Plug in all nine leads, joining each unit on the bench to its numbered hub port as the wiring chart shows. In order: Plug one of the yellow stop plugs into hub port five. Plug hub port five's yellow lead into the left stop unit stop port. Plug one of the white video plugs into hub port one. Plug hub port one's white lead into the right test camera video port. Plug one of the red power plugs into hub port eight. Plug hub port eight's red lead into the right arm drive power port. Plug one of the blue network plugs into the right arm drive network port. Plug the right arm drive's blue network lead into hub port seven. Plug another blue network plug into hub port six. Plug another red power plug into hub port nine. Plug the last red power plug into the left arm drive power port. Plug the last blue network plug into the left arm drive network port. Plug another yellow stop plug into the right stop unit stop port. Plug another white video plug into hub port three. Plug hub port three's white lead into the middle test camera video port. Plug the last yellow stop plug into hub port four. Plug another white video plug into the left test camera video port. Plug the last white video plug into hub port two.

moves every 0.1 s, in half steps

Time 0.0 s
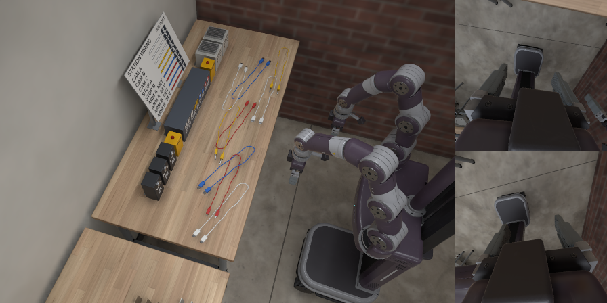C558 R618850489500600499533501594094e649735462 L566830427501600500534500594094e609738383

R501498497 L501498497
B501498500
B504494500
B508489501
B512483501
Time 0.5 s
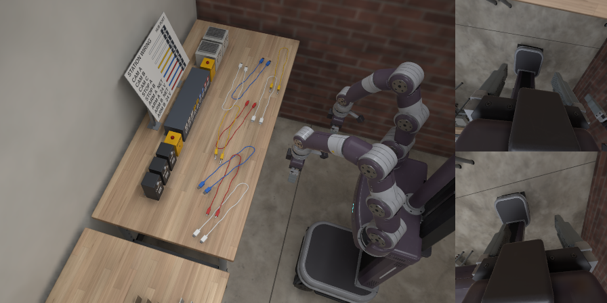C558 R618849491500600500533500594094e648735465 L566829429500600500534500594094e608738386

B516477501
B519471501
B523466502
B526462502
R501500502 B529458502
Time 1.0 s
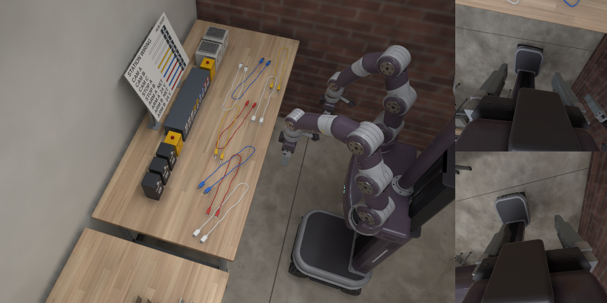C558 R611849513500600499533501594094e642735485 L559829451501600500533500594094e603738406

L501500502 B531454502
B534450503
B535448503
B537446503
B539444503
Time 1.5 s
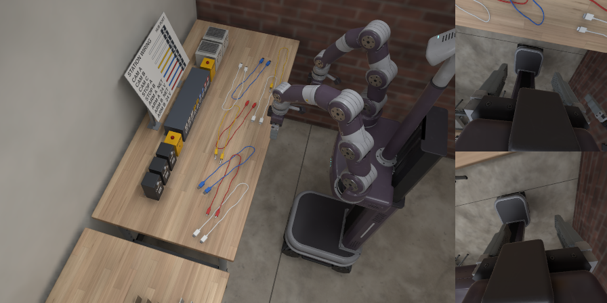C558 R601849547500600499532501595094e632735517 L550829484501600500532500595094e594738438

B540442503
B539441502
B539441502
B539443503
B539444503
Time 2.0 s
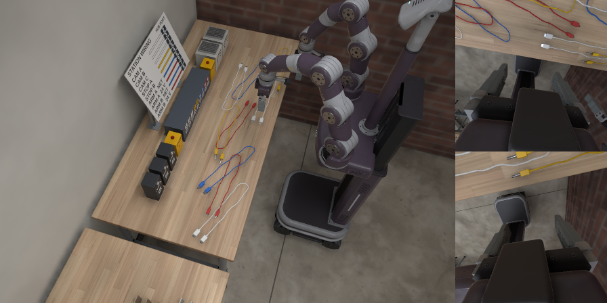C558 R589850584500600499531501595094e621735555 L539829521501600500531500595094e583738475

B538445503
B536448503
B534450503
B531454502
B529458502
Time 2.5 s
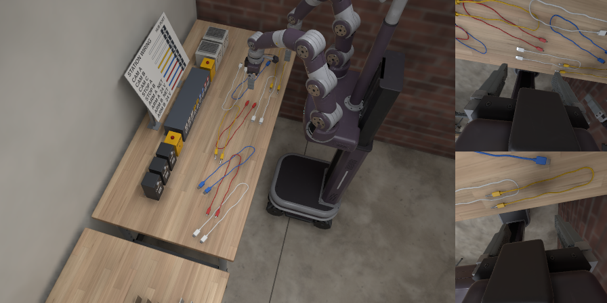C558 R579850613500600499530501595094e610735588 L529830550501600500530500595094e574738508

B526462502
B523466502
B519471501
B516477501
B512483501
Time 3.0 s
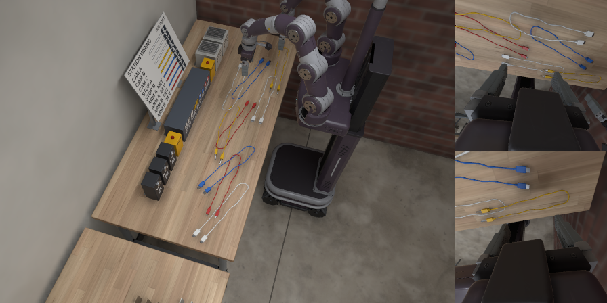C558 R572850634500600499529501596094e604734608 L523830570501600500530500596094e567738528

B508488501
B504493500
hold
hold
hold
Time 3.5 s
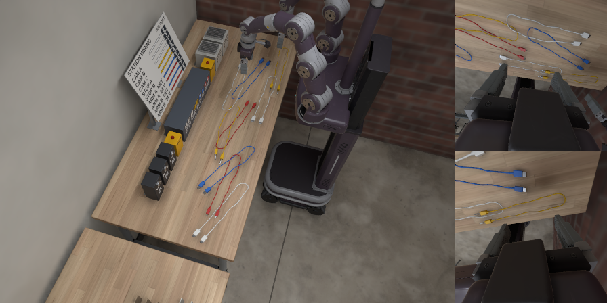C558 R571849637500600499529501596094e603734612 L522829573501600500529500596094e566738532

hold
hold
hold
hold
hold
R501502497 L501504497
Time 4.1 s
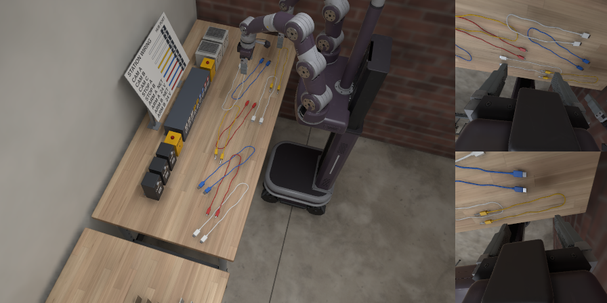C558 R571850637500600499529501596094e602735612 L522830573501600500530500596094e566738532

R501516497e500518500 L501516497e500518500
R502532499e502534499 L502530499e502534499
R502536499e504540499 L502536499e502542499
R501530497e503534497 L501532497e502534499
R501518497e502520499 L503518497e500520500
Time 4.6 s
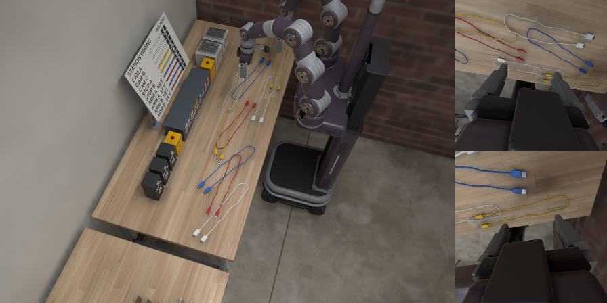C558 R571858637500600499529501596094e602743612 L522838573501600500530500596094e566746532

hold
hold
hold
hold
L495502487501492502500
L489506472501484504500
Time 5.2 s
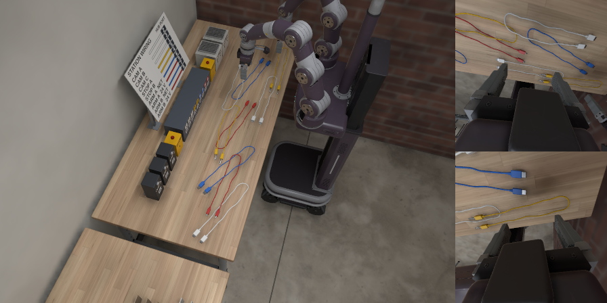C558 R571858637500600499529501596094e602743612 L522838573500600500529500596094e566747531

L483512457502476506500
L478518444500468506460
L472520436500464506460
L470522430499464509460
L471522428499464509462
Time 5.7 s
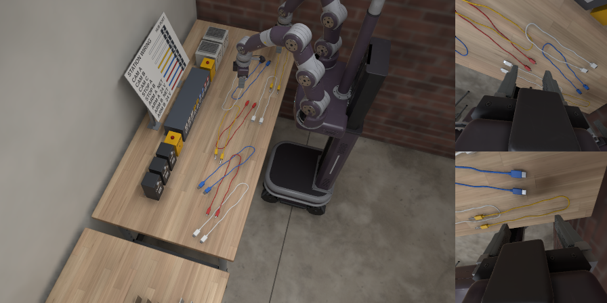C558 R571858637500600499529501596094e602743612 L514844557494600500497500600052e565746526

L471522428499466507500
L469522428497466508500
L470522430497464508500
L472522429497464508500
L471524428497464508500
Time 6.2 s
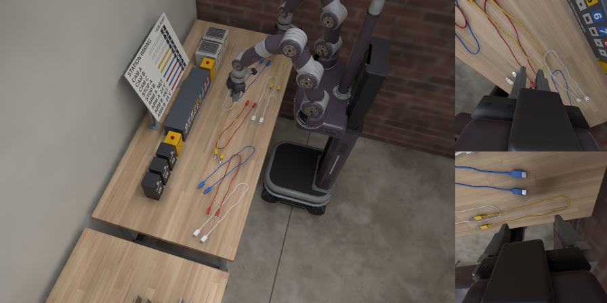C558 R571858637500600499529501596094e602743612 L505851538489599496464500593023e560747520

L471524428497466508500
L471524428495466509500
L472522429494464507500
L472522429494464507500
L472522429494464507500
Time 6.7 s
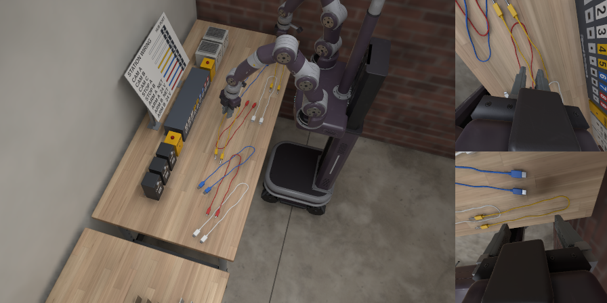C558 R571858637500600499529501596094e602743612 L497858518486598488435500576023e552750515

L473522431494464507500
L470522430491464506500
L473524431491464506500
L473530433491466506500
L475534437491466506500
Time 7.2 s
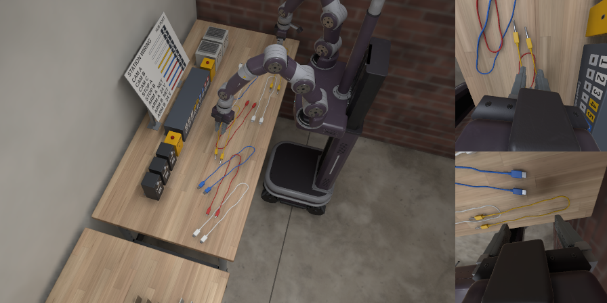C558 R571858637500600499529501596094e602743612 L489865499488597478413501550023e543757509

L476540441491464506500
L480548450493464503500
L489552466493466503500
L496548480491466504500
L501534491493472503500
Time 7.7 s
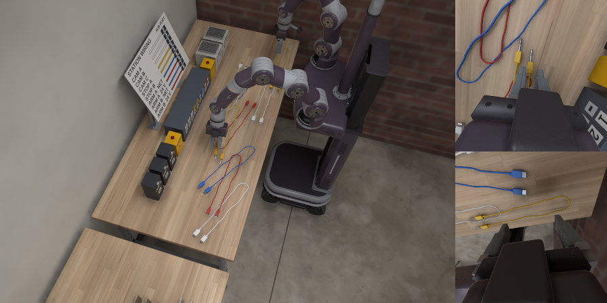C558 R571858637500600499529501596094e602743612 L484879488495595468402501517023e531770506

L502524499494482502500
L503510501496490501500
hold
hold
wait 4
L503498501
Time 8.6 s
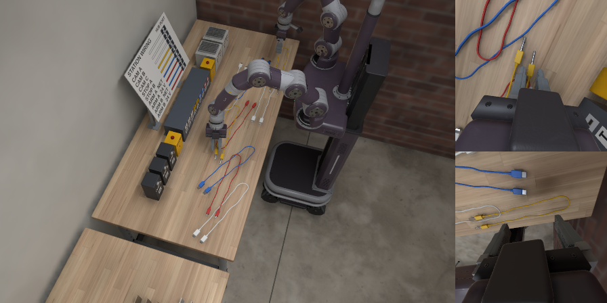C558 R571858637500600499529501596094e602743612 L485882488498594465400501508023e529773507

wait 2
L502498499
L502500499501502502500
L501504497503504501500
L503508497502506499500
L503510497
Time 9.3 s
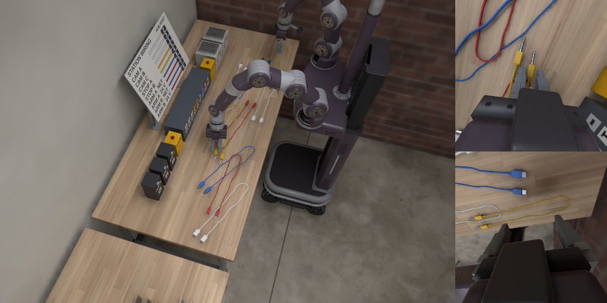C558 R571858637500600499529501596094e602743612 L485883487496594466401500511023e529773507

L502510499500502500500
L502510499
L502508499
L500508500
L500510500
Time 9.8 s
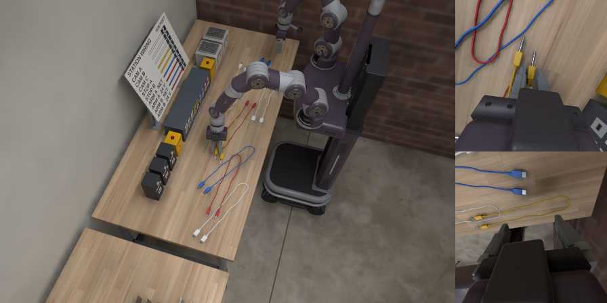C558 R571858637500600499529501596094e602743612 L485886487496594466401500512023e528775506

L502510499
L502508499
L502508499
L502498499
hold
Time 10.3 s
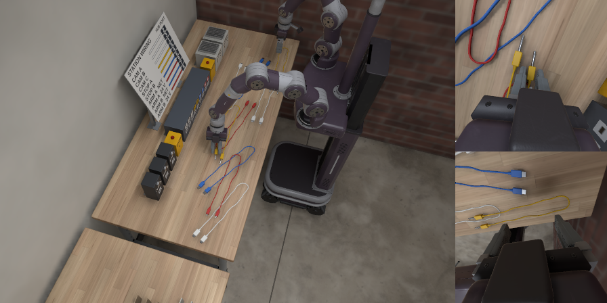C558 R571858637500600499529501596094e602743612 L485888487496594466401501512023e527777506

hold
hold
hold
hold
L503498501
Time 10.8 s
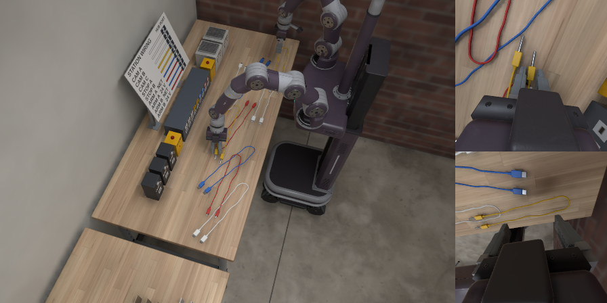C558 R571858637500600499529501596094e602743612 L485888487496594466401500512023e527776506

L503496501501500502477
hold
hold
hold
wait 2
L502486499
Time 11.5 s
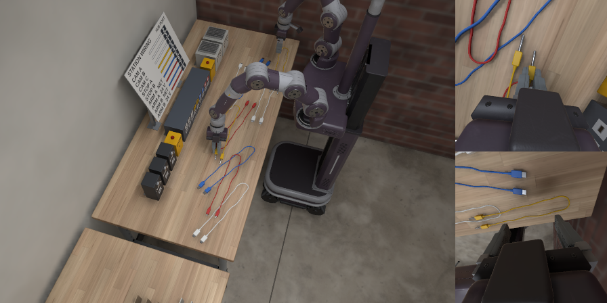C558 R571858637500600499529501596094e602743612 L485887487496594467401500512013e528776506

L502472499500502500500
L501464502500508500500
L500460506499516498500
L499460513499524498500
L497464520500530500500
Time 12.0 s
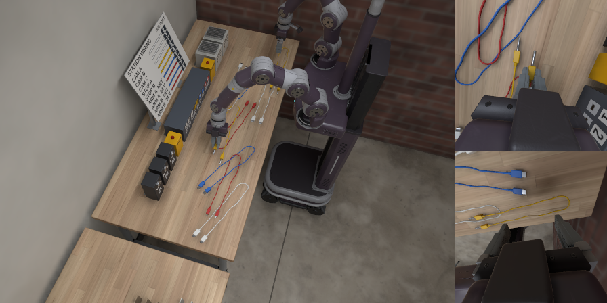C558 R571858637500600499529501596094e602743612 L484877489491594467404500527013e532769507

L498468527500534500500
L497472531500534500500
L497476536500534500500
L497482540500534500500
L497486540500534500500
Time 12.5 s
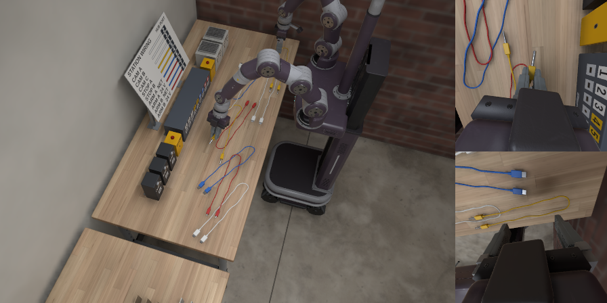C558 R571858637500600499529501596094e602743612 L483871499480594472418500557013e538763511

L497488540500536500500
L497490540502534499500
L497492542502534499500
L498492544500534500500
L498494544500534500500
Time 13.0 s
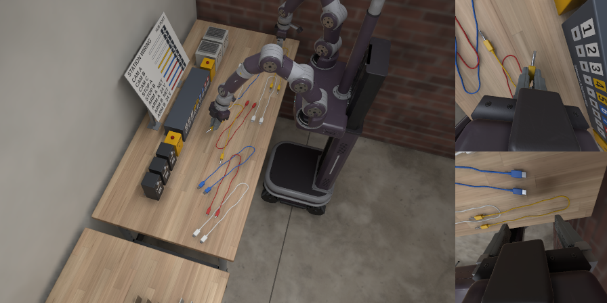C558 R571858637500600499529501596094e602743612 L482869511472594480441500581013e541760515

L498494544500534500500
L498494544500534500500
L497496542500534500500
L498498544502536499500
L500498543502536499500
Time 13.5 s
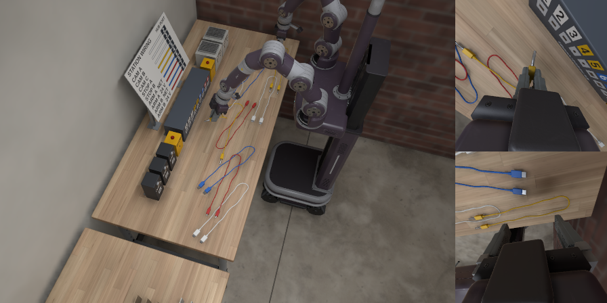C558 R571858637500600499529501596094e602743612 L481868523467594490472500596013e542759518

L498496544500534500500
L498498544500534500500
L498498544502534499500
L500500543502534499500
L498502544501536502500
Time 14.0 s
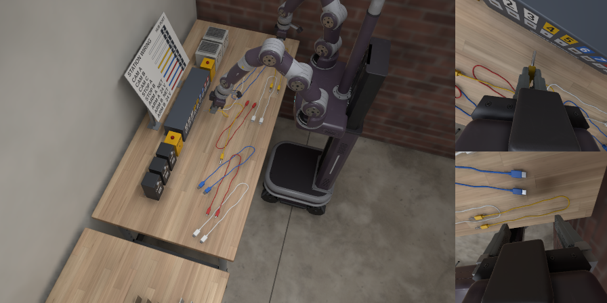C558 R571858637500600499529501596094e602743612 L480868535466594500501501600013e542759522

L498508544501536502500
L497512540500534500500
L494522528502526499500
L490530517502518499500
L488530509500510500500
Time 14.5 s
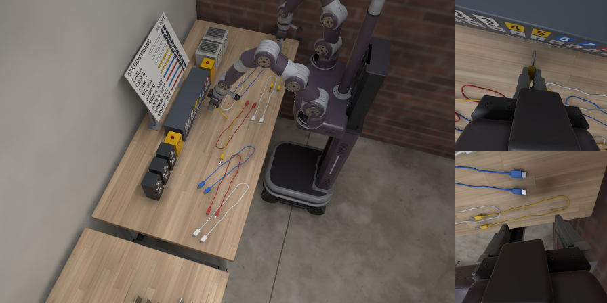C558 R571858637500600499529501596094e602743612 L477874544468594509529500596013e538764525

L487522505501504502500
L486512503
L488504503
L496500501
hold
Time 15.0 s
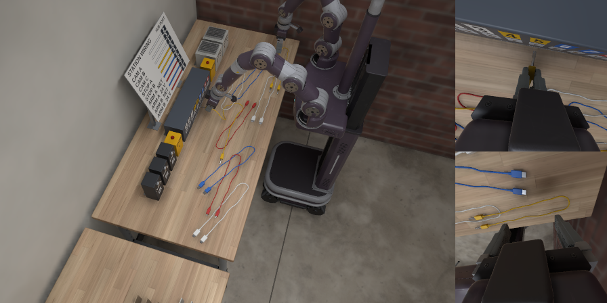C558 R571858637500600499529501596094e602743612 L474877545467594510530500595013e534768526

hold
hold
hold
hold
L496498500
L492498501
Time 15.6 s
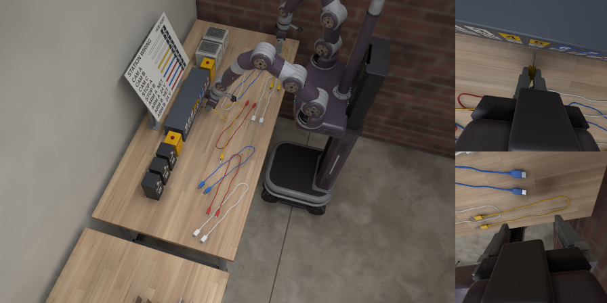C558 R571858637500600499529501596094e602743612 L474877545467594510530500595013e534768526

L492498501
L492498501
L492498501
L492498501
L490498502
